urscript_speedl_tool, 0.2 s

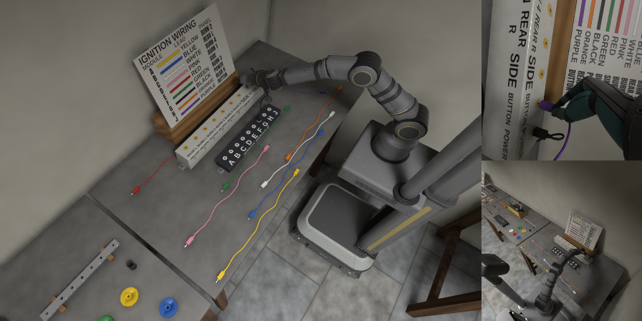R 35 894 956, 4 70 71, -99 -5 11, 0, tips 12 32 105, 14 45 106, 5 37 57. Base. Camera 1873, 1 85 52, 100 -1 0

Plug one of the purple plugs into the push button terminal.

speedl(in_tool([0.023, -0.008, 0.022, 0.00, 0.00, 0.00]), a=5)
rq_move(255)
set_thumb([0.000, 0.000, 0.000])
set_index([0.000, 0.000, 0.000])
set_middle([0.001, 0.000, -0.007])
set_base([0.000, 0.000, 0.00])
